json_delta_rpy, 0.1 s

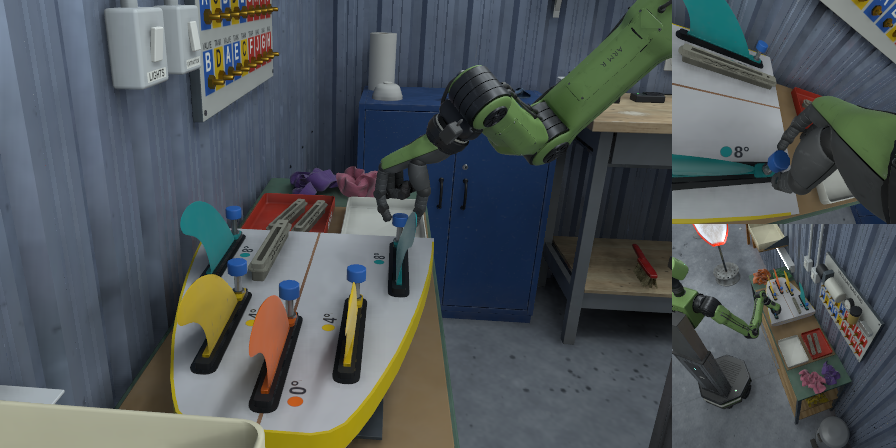R 443 -432 157, 0 0 -100, 20 -98 0, 17, tips 11 24 125, 20 68 126, 7 45 70, -10 42 62. Base. Camera 1127 136 485, -64 -67 -36, -73 69 1

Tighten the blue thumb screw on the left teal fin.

{"arm": {"grip": 0.08, "thumb": {"thumb_x": -1.7, "thumb_y": 1.9, "thumb_z": 0.1}, "index": {"index_x": 2.5, "index_y": -1.9, "index_z": 0.1}}}
